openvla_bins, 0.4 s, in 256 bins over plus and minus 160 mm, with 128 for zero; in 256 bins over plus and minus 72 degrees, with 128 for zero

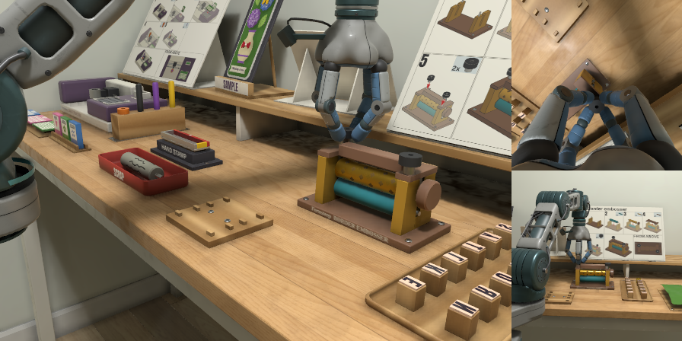R 139 -64 698, -1 95 32, 74 -21 64, 20, tips 0 -19 156, 20 0 157, 0 20 156, -20 0 157. Base. Camera 280, 1 -95 -32

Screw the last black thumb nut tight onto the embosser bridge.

128 128 128 128 209 155 8 128 127 128 130 128 129 128 132 131 126 128 129 128 128 128
